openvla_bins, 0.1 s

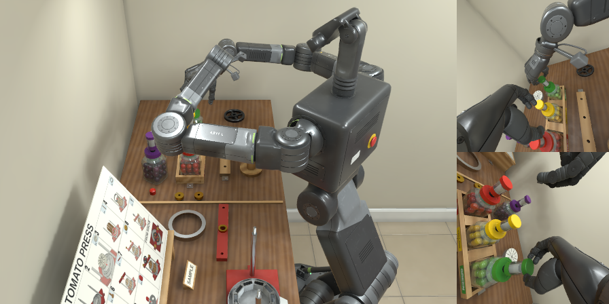R -142 -228 1820, -33 53 78, -78 31 -54, 28, tips 15 25 124, 24 70 125, 6 67 125, -10 43 56, -22 42 51. L -79 -193 1631, -2 77 63, 56 53 -63, 45, tips 16 -17 125, 23 -76 125, 6 -76 125, -10 -40 66, -21 -39 59. Base. Camera 1191, 0 -78 -63

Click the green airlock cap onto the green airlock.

128 130 129 128 128 128 35 128 128 128 128 128 128 128 128 128 128 128 128 128 128 128 128 128 128 128 128 128 119 128 128 128 128 128 128 128 128 128 128 128 128 128 128 128 128 128 128
